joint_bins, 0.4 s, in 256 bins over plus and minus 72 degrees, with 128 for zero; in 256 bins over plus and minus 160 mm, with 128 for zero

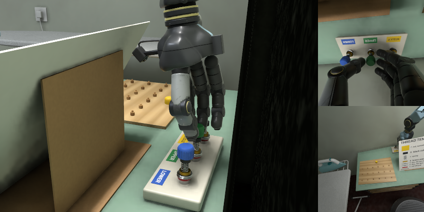R joints 14 44 16 101 -30 28 -55, 793 -40 858, 20 -5 -98, 22 98 -1, 31, tips 0 -28 176, 30 23 177, 0 26 179, -30 23 177. Torso joints 496. Camera 843 -566 1077, -21 92 -34, 97 23 2

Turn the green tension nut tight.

152 136 155 126 117 135 67 58 128 128 128 128 130 129 128 128 127 128 130 129 128
